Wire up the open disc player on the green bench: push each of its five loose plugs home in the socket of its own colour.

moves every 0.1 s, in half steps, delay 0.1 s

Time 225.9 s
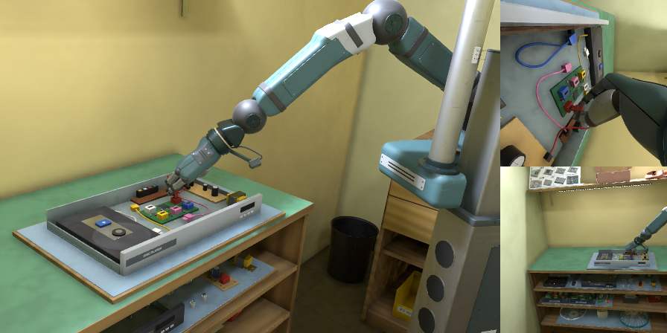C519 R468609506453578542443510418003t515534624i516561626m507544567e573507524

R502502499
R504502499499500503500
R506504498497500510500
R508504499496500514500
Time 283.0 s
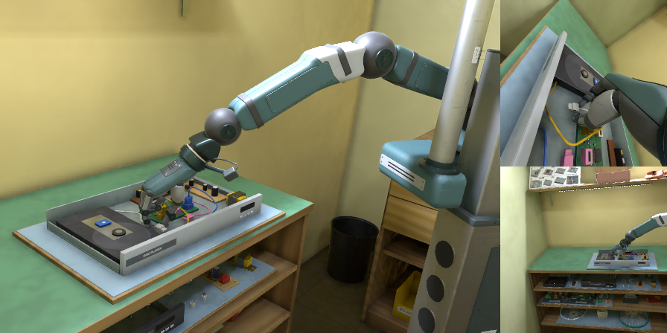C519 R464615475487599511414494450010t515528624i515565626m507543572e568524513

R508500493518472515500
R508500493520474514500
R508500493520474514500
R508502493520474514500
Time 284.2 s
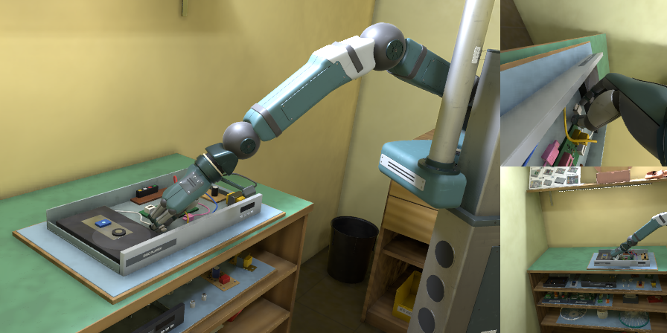C519 R466615473454584529447500415014t515527624i515567625m506544574e571519510

R494502502t501509498i501492498m500500497
R498500501501498502500t501509498i501492498
Rm500500497
Rm500500497
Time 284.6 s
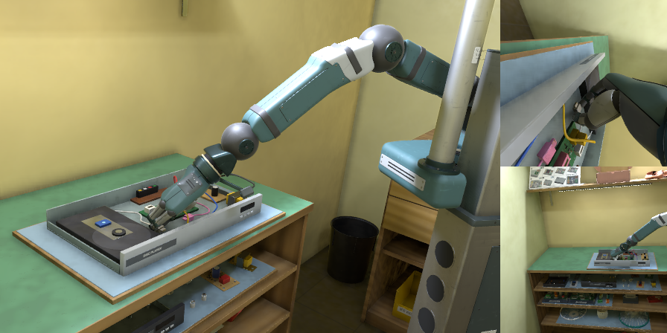C519 R465615473451581531450502414005t516533623i516561624m506544572e571520510

R500500500500500500500m500500497
Rt500504499i500496499m500500497
Rm500500497
Rm500500497
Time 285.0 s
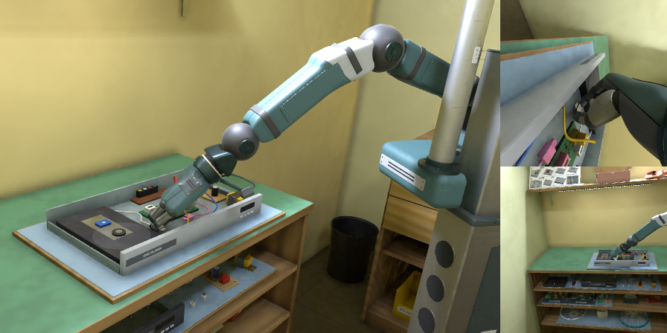C519 R465615473450581531450502414004t515533623i516561624m506544568e571520510

Rm500500497
Rm500500497
hold
R501496502m500501498
R499482503
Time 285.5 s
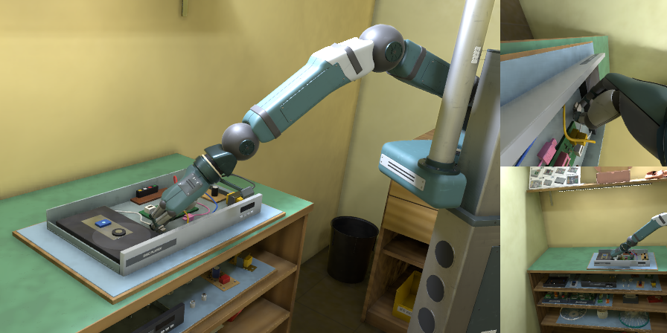C519 R465615473450581531450502414004t515533623i516561624m506544564e571520510

R492468507497504499500
R479462524494510496500
R467466541494516494500
R462480557491520492500
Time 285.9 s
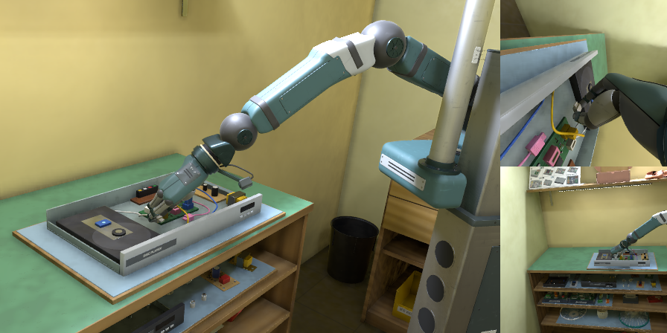C519 R463610475453583531447501415004t515533623i516561624m506545563e571518512

R469496563492520494500
R482506559495516498500
R495510546497510499500
R501508527
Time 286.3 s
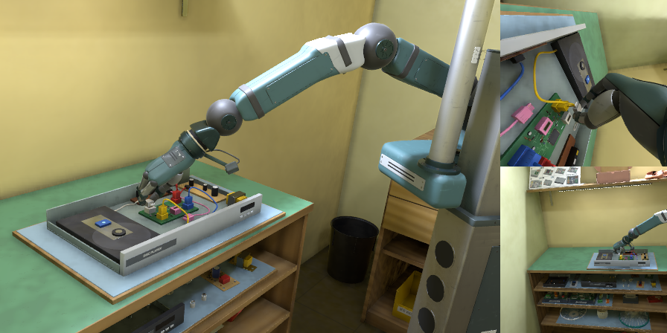C519 R456608488461586532436499423004t515533623i516561624m506545563e568520517

R501502510500502500500
R501500504
hold
hold
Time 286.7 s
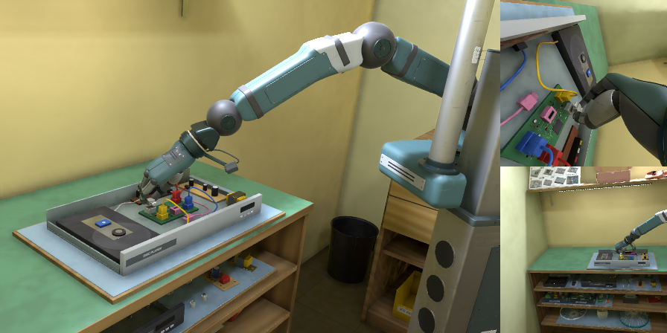C519 R457609491462587532434499425004t515533623i516561624m506545563e568520519

hold
R499504498501502496500t500502500i500498500
R497508499501502489500t500501500i500499500m500500501
R498508501t500500501i500500501m500499503
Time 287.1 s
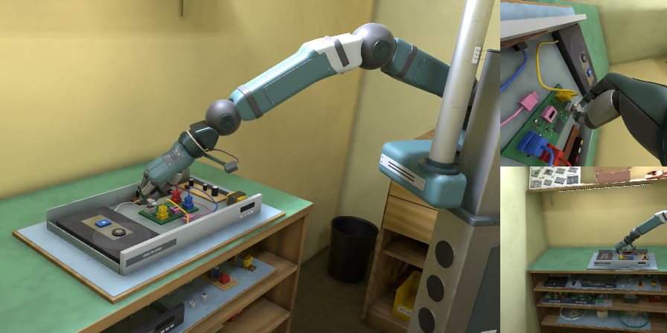C519 R457610491464588533433501425005t515533623i516561624m506545563e568520518

R501506502m500499504
R500504500m500499504
R500506500t500501500i500498500m500500504
R500506500
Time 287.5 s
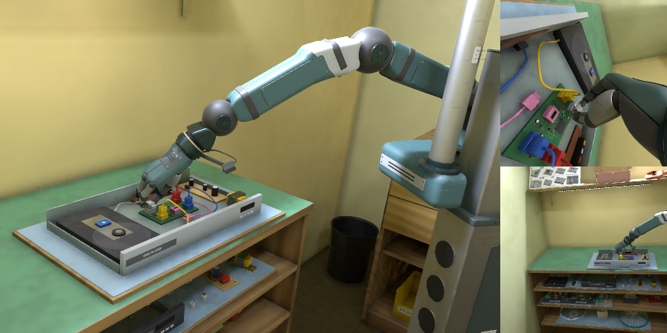C519 R456611491466588533433502426005t515533624i516562625m506544567e567523518

R500504500m500500503
Rt500502500
R502502499m500500502
hold
hold
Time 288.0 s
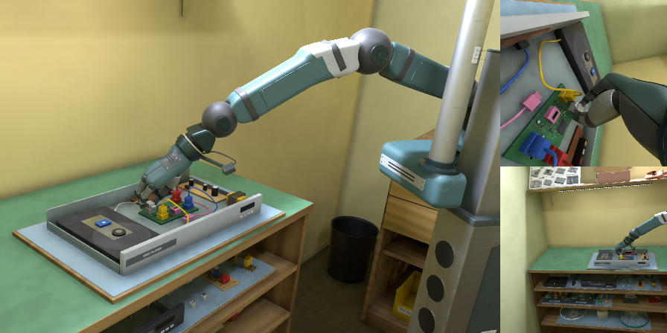C519 R456612491466588533433502426005t515533624i515561626m506544570e567523518

R496494506501498502500t501502499i500497499m500500501
R489490510504496505500t501503499m500500499
R482490515507494508500t501504499i501496499
R477498519510492509500m500500498
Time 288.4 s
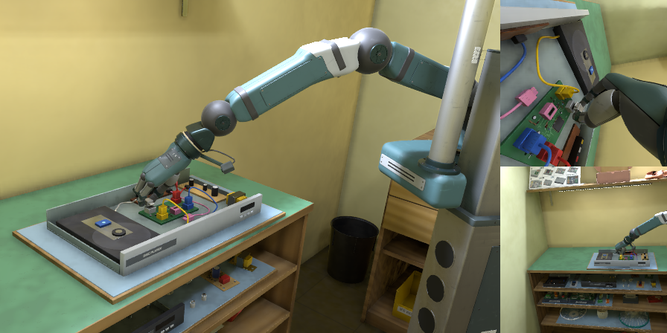C519 R455610492463587534435502424004t515533624i515561625m506544571e567523519

R482508515507494508500
R491518510504496505500t500504499
R498520505
R500518500
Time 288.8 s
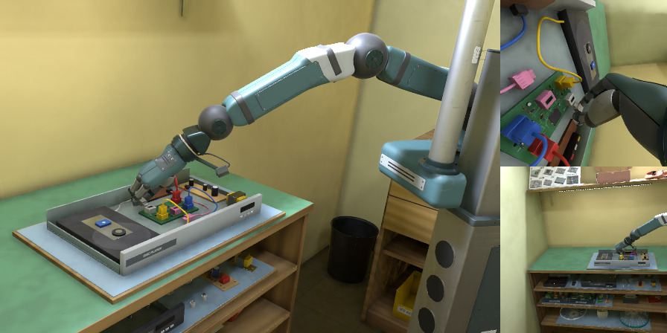C519 R451613495458583537438503422004t515534624i516561625m506544569e565526520

R505510496
R508502493
R507496496
R504496499
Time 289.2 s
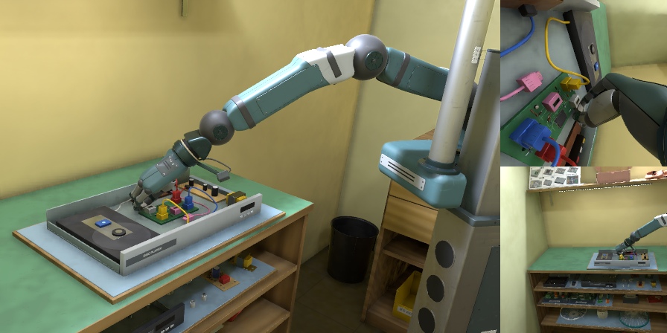C519 R452614495458583536438502422004t515534624i516561625m506544569e565527519

R503494497
R503490497
R505488496500498500500
R507488496
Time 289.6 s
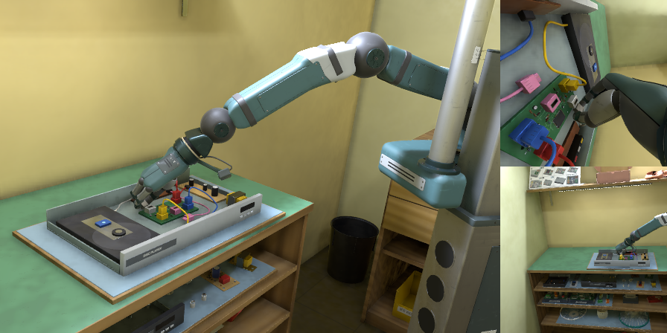C519 R453613494458583536438502422004t515534624i516561625m506544569e566525519

R507488496
R507490496
R508494493
R508494493500498500500
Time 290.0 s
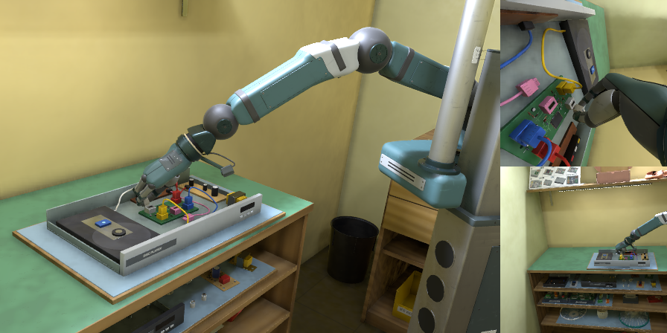C519 R454611493457583536439502421004t515534624i516561625m506544569e567523519

R507494496
R505496496
hold
hold
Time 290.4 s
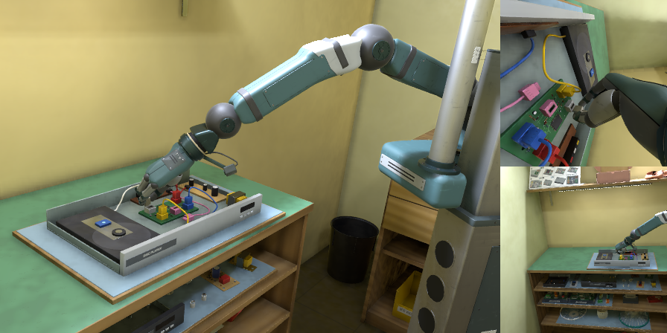C519 R455610492457583535439502421004t515534624i516561625m506544569e568521519

R499498503
R497494503
R497490503
R500486500
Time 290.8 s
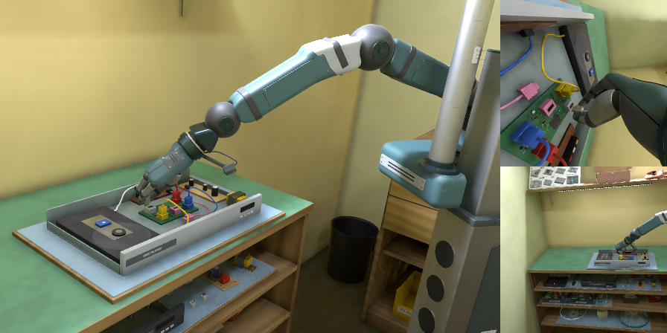C519 R455609492457583536439503421004t515534624i516561625m506544569e567521519

R503488497500502494500
R506494492499502490500t502504499i500496499m500500499
hold
R501500497499500498500
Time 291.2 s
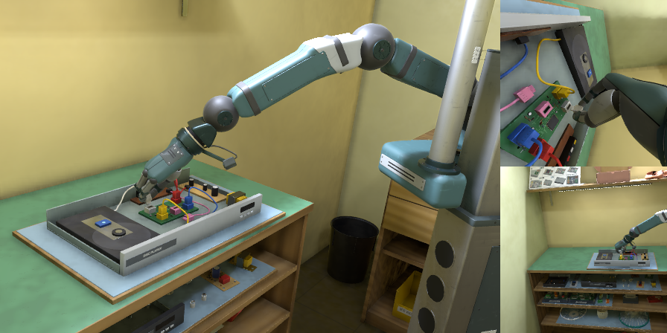C519 R456608491461585536438505421004t515534624i516561625m506544569e568521518

hold
hold
R504502501504496499500t500507498i501493498m500500499
R508502499506492500500t500510497i501490497m500500497
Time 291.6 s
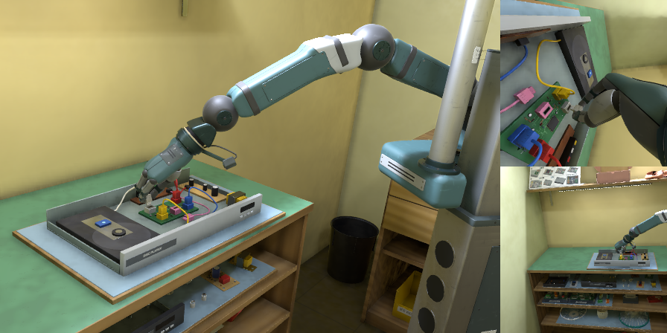C519 R456608491461585536439505421004t516534624i516561625m506544568e568521518

R506504500504494501500
R502504499m500500497
R498504501t501510497m500500497
R498502501m500501498
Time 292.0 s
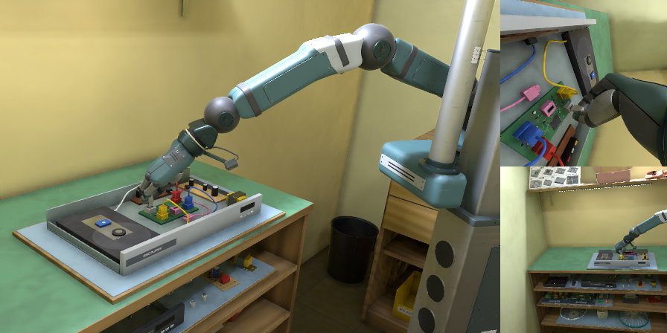C519 R457609491460584537441508419003t515534624i516560625m507544565e568521518

R496502501m500501498
R494502502
hold
R497500499
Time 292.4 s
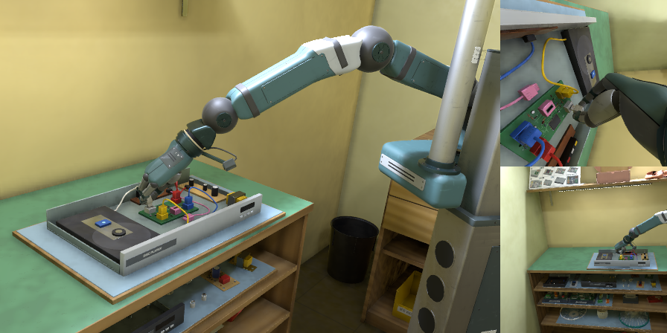C519 R456609491460584537441508420003t515534624i516560625m507545563e567522518

R499500498
R502502499
R506502500498500505500
R508504499495500510500
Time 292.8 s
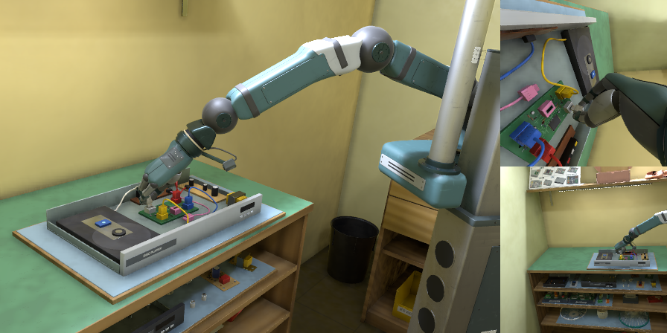C519 R456609491460584537441507420003t515534624i516560625m507545563e567522518

R509504497496500512500
R509504497496500512500
hold
hold
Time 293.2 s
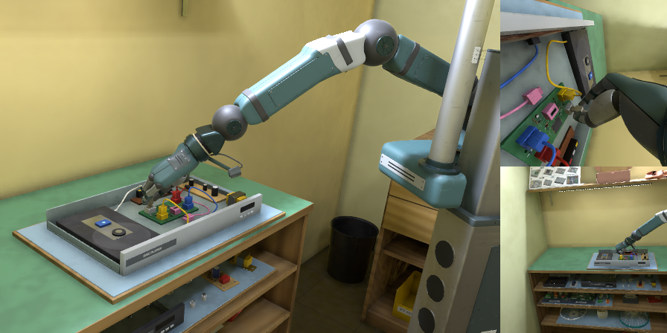C519 R457609491453581534440499420003t514534624i516560625m507545563e569518518

R502502499
hold
R502504499501498502500t503511497i502488496
R504506499502498506500t503512496
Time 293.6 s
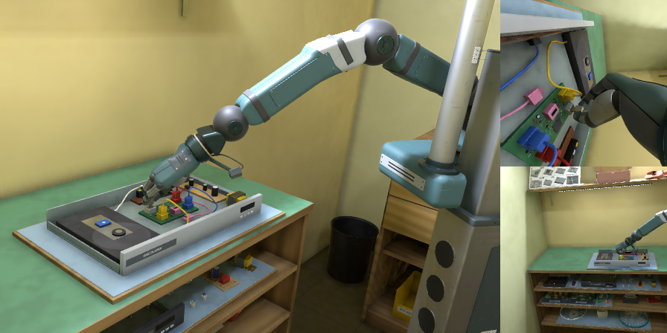C519 R457609491452581534441499420003t514534624i516560625m507545563e569518518

R508508497501498508500t503513496i502487495
R506510498496502501500
R502508499492508494500
R499508503490510491500
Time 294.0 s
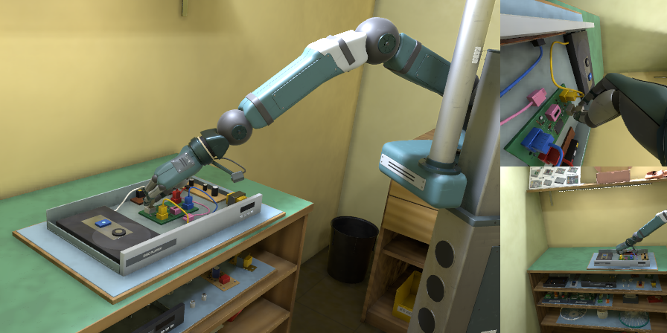C519 R458610490450580533440496420003t514535624i516560625m507545563e569517518

R497508503491510492500
R496510506497504499500
R498512505502498506500
R501514502505494509500
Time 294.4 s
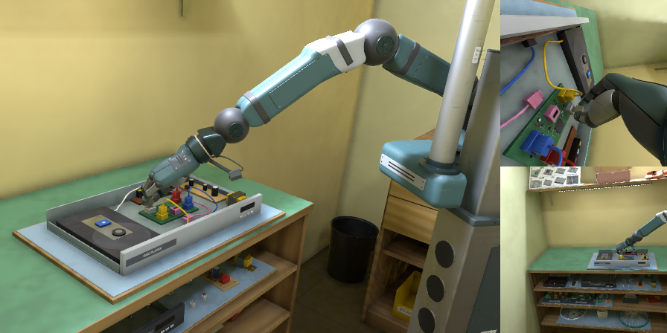C519 R457610491453582532437494423003t514535624i516560625m507545563e569518518

R504514499508492510500
R505514496502496506500
R505514496495502498500
R504514499494506494500t505512497i502487496
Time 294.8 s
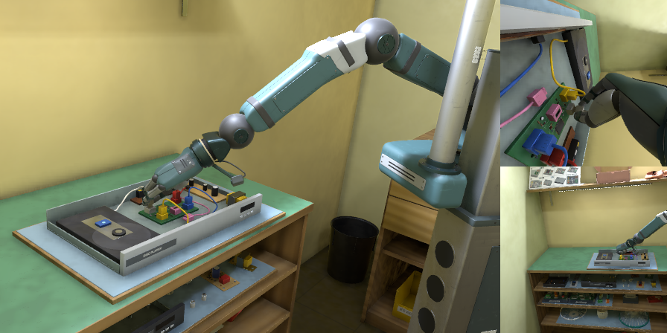C519 R458610491447579532440492421002t513535623i516560625m507545563e569518518

R500514500494506496500
hold
hold
Rt507511497
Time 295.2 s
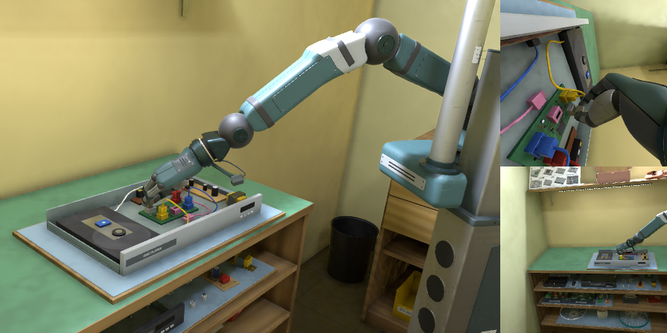C519 R458610491449581531437490423002t513536624i515561625m507545563e569518518

hold
Rt507514495i502484494
R502516499499502498500t507518494i503480493
R502518499497502499500i504480492
R502520499498502501500t508518493
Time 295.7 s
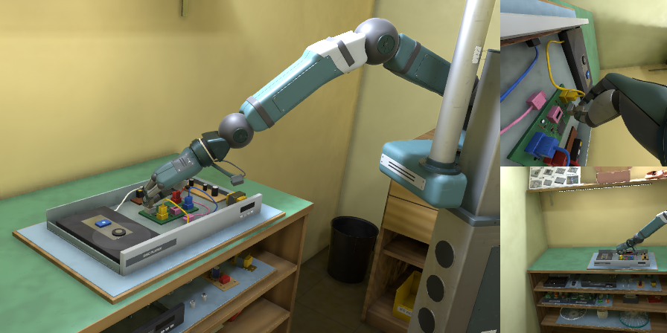C519 R458610491449581530437490423002t513536623i515561625m507545563e569518518

R500520500498502501500
R503522501498502501500
R502522499498502501500
hold
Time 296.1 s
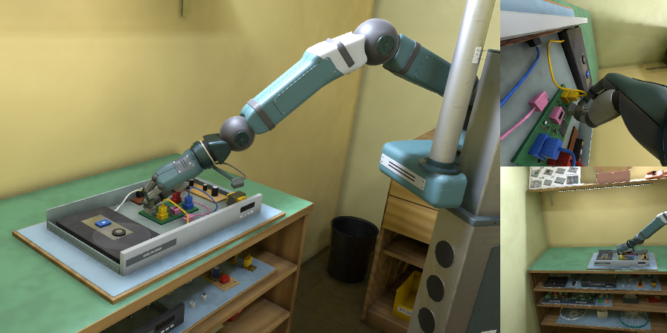C519 R458611491448580529436487424002t514536623i518560625m507545563e569518518

R500518500
hold
hold
R499508498501500491500t504509498i500490497
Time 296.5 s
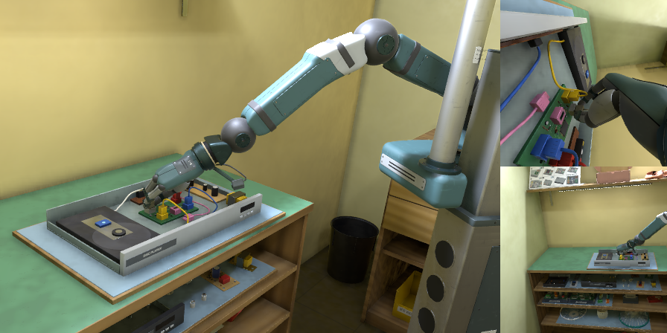C519 R458611491448580529436486424002t514536623i518560625m507545563e569518518

R499498498501502485500t500499500i500499500
R499498498501502483500t500498500i500502500
R498498501501502485500t500497500i501503500
R498494501501502485500
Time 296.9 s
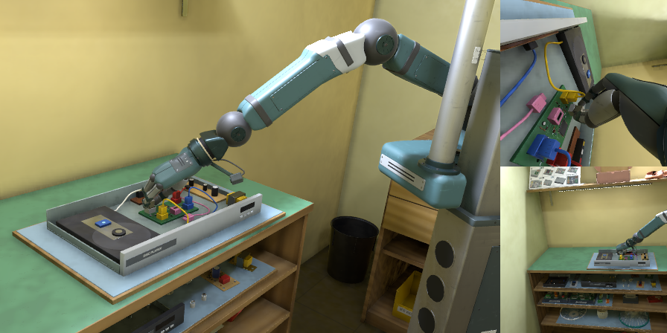C519 R458611491455584530434492425005t514533624i517561626m507545563e569518518

R498492501502502487500
R500494500501502491500t500498500m500500502
Rt501498500i499501500m500499506
R500498500500500500500t501497500i498501500
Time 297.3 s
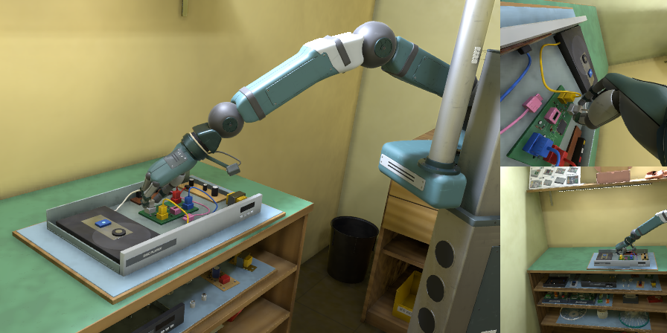C519 R458610491463587532433499426007t514532624i518563625m507545563e568519518

Ri498501500m500500506
R500496500m500500505
R505478496t500499501i499501500m500500502
R510458492498500501500m500500502
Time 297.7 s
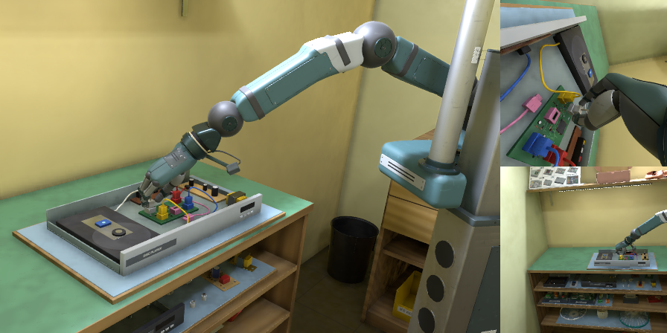C519 R458610491463587532433499426010t515529624i516564625m507544570e568519518

R517454494491508499500m500500502
R522460497482518498500
R523476499475522496500t501500500
R522488501473524496500m500500501
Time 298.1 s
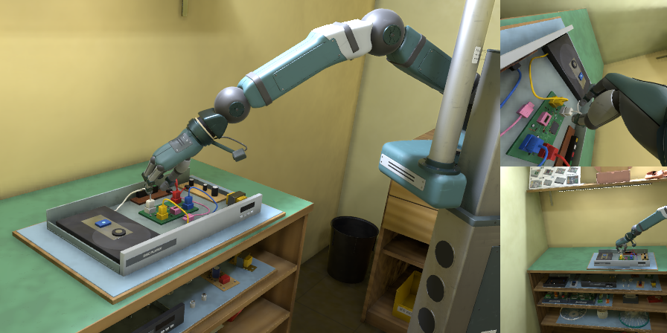C519 R461601489466590527428494430011t514528625i515565625m507544573e572512519

R520496504473526496500
R520498504472526497500
R522498503472524499500
R523500505474524498500
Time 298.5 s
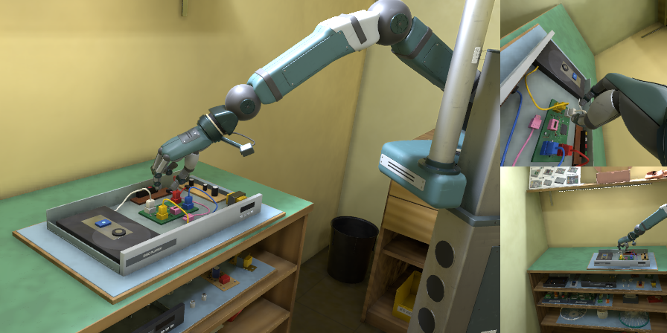C519 R466599489472595514416483448011t515528625i515565625m507544574e575506520

R521498506473524496500
R521500506473524496500
R523502505473524496500
R523504505472524497500
